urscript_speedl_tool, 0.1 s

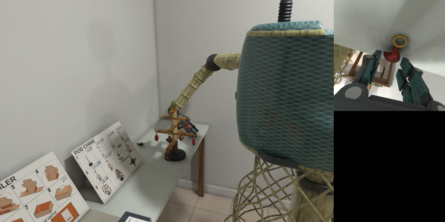R 180 762 1662, 66 70 -25, 35 1 94, 47. Base. Camera 803, -1 33 94, 100 4 0

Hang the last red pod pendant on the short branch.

speedl(in_tool([0.012, 0.002, 0.010, 0.00, 0.00, 0.00]), a=5)
rq_move(147)
set_base([0.000, 0.000, 0.00])
